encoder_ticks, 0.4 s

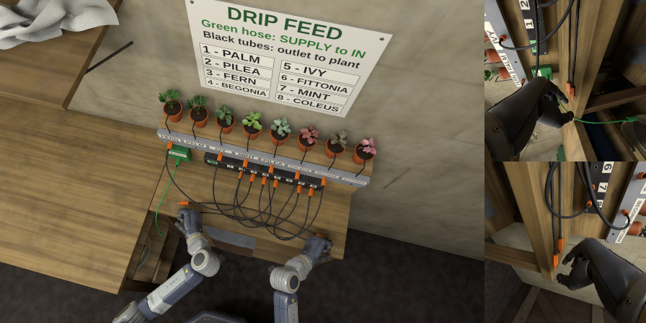R joints 17 19 -31 93 -39 -71 -9, 559 -301 811, 13 -78 -61, 99 13 3, 11, tips 15 28 125, 15 65 126, 6 44 74, -10 40 66, -21 39 60. L joints 16 26 -51 91 -40 -90 8, 538 222 813, 8 79 -61, -100 7 -4, 9, tips 15 -29 125, 15 -64 125, 6 -44 75, -10 -40 66, -22 -39 60. Torso joints 497. Base. Camera 345 -47 1985, 36 9 -93, 25 -97 1
2241,2265,1693,3108,1600,1245,1944,11,15,28,125,15,65,126,6,44,74,-10,40,66,-21,39,60,2227,2345,1468,3083,1593,1030,2134,9,15,-29,125,15,-64,125,6,-44,75,-10,-40,66,-22,-39,60,497,0,0,2048

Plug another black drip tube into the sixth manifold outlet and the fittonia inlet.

2196,2316,1700,3046,1563,1160,2034,12,15,28,125,15,65,126,6,44,75,-10,40,66,-22,39,59,2177,2408,1498,2996,1617,1006,2182,11,15,-28,125,15,-65,125,6,-44,75,-10,-40,66,-21,-38,60,497,0,0,2048
